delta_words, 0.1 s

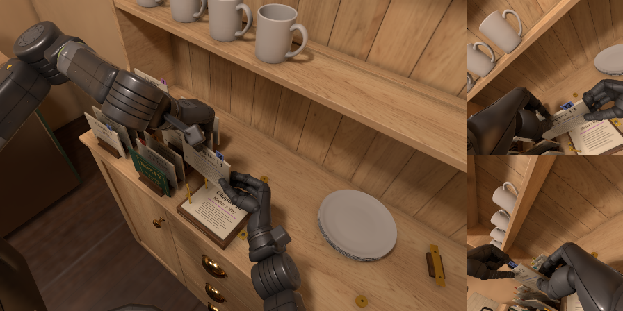R 5 523 384, -79 -5 61, 61 3 79, 4, tips 15 33 125, 21 51 125, 4 53 125, -13 52 122, -28 54 110. L -55 465 431, 5 100 7, -60 9 -79, 0, tips 15 -40 124, 18 -54 126, 7 -45 63, -10 -43 56, -22 -42 51. Base. Camera 726, 2 76 65, 100 -3 0

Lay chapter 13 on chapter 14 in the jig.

R down 2 close 4t501515496i500493497m500498499r500496500l500497500 L down 1 away 1t501496498i500504499r500500500l500500500 B500500500
